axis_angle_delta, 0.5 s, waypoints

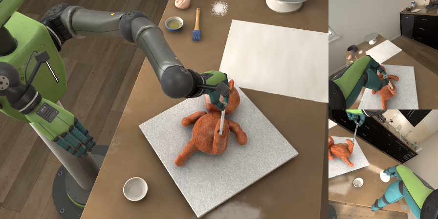R 444 -128 422, 0 0 -100, 100 8 0, 96, tips 15 -12 123, 21 106 124, 4 106 125, -13 107 122, -28 104 102. L 713 183 371, 35 4 -94, 9 -100 -1, 4, tips 16 -32 125, 16 -58 126, 7 -45 63, -10 -43 56, -22 -42 51. Camera 917 -314 1183, -35 41 -84, 83 55 -8

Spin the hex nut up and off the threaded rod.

right position: 0.0 0.0 0.0
left position: 0.0 0.1 0.1; rotation: -0.53 -0.77 -0.35 0.1; gripper: 1.3; thumb: 0.0 0.6 0.0; index: 0.0 -0.7 0.0; middle: 0.0 0.0 0.3; ring: 0.0 0.1 0.2; little: 0.0 0.0 0.2
